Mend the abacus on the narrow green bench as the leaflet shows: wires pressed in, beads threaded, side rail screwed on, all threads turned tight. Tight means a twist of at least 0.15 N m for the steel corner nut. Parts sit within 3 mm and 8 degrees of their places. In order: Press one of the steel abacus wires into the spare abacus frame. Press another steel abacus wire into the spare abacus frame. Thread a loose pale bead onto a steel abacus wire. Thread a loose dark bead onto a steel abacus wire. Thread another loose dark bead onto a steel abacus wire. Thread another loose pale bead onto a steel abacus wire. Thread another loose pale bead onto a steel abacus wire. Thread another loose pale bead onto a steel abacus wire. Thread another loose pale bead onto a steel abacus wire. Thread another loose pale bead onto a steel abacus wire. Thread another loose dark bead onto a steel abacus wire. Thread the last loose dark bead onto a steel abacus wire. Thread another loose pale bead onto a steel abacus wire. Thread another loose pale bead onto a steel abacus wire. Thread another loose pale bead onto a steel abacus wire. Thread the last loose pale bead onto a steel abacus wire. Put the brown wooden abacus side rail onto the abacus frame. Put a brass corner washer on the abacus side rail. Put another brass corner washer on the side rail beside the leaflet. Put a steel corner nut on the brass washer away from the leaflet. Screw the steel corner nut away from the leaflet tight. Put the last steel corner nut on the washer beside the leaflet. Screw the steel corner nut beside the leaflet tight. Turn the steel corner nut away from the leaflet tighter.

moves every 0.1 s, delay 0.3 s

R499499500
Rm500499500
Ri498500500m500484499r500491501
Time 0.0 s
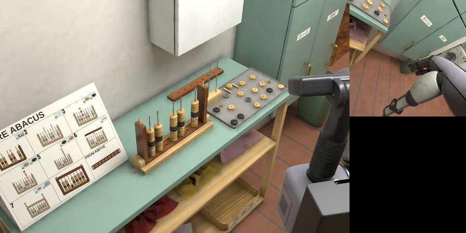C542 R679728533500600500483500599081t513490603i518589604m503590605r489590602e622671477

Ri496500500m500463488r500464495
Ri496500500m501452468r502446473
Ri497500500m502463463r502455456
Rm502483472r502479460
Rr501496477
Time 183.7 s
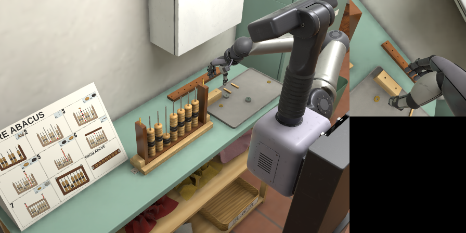C542 R545743578502600497431504573056t512505604i518574605m504574605r489574602e630679543

R472530550500500500500
R469527546e443520512
R468522540e448526508
R472516531e458526504
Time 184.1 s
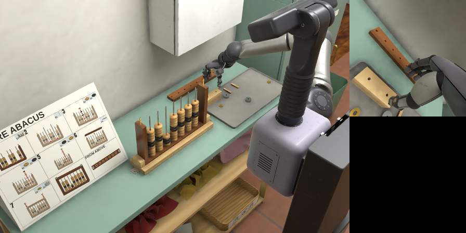C542 R540755594503600496431505573056t512505604i518574605m504574605r489574602e613680548

R478510521e468522502
R486505511
R493502504500500500500
hold
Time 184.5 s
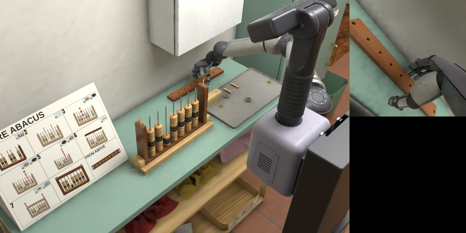C542 R530763608504600496432505573056t512505604i518574605m504574605r489574602e597689550

hold
hold
R497504499t500502500i500497500m500497500r500498500
R495509500501501500500t500506500i500498500m500498500
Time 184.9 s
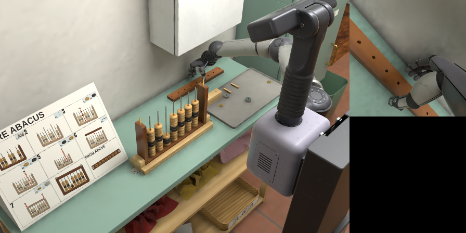C542 R528764610504600496432505573056t512505604i518574605m504574605r489574602e595691550

R495514500t500502500i500498500m500498500
R497514500t500508500i500497500m500498500
R499510499t500499500i500499500m500499500
hold
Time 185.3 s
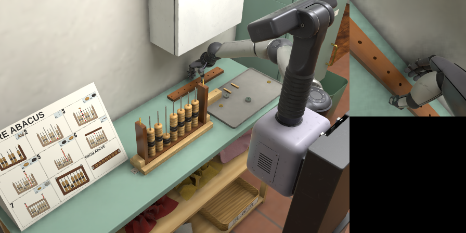C542 R526767610504600497432505573051t513509604i518572605m504572605r489572602e593692550

Ri500501500
Rt500504500i500496500m500496500r500496500
Ri500490500m500490500r500489500
Ri500493500m500495500
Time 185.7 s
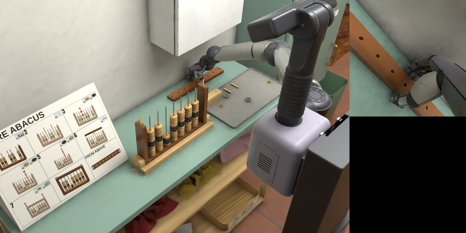C542 R526770611504600497432505573050t512508604i518570605m504571605r489572602e592694550

Rt500504500i500495500m500495500r500495500
Rt500499500i500499500m500499500r500497500
Rt500508499i500495499m500497499r500499500
Rt501516497i500491498m500495498r500498500
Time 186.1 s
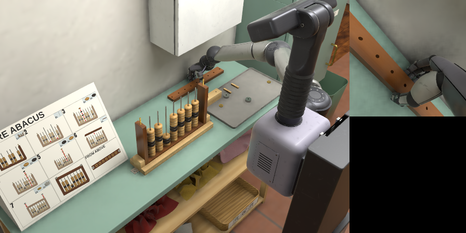C542 R526770611504600497432505573038t513512605i518563606m504564606r489563602e592694550

Rt502522495i500488497m500494498r501497499
R500498498r501496499
R502494497t501522495i499487497m500493498
R504489494
R504484490
R501483483m500493499
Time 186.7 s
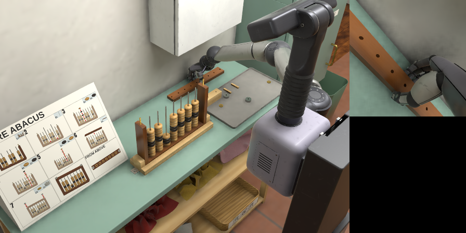C542 R526770610504600497432505573035t513514604i518562605m504562605r490562602e592693550

R493485476
R485489469e501483498
R477491461500499500500
R473492456
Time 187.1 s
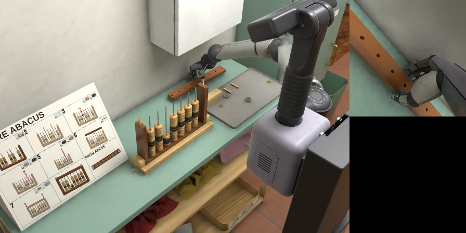C542 R527765607503600497432505573035t513514604i517562605m503562605r490562602e595687550

R471490453
R472488452t500521495m500494498e486482494
R475483452e489483494
R477479453
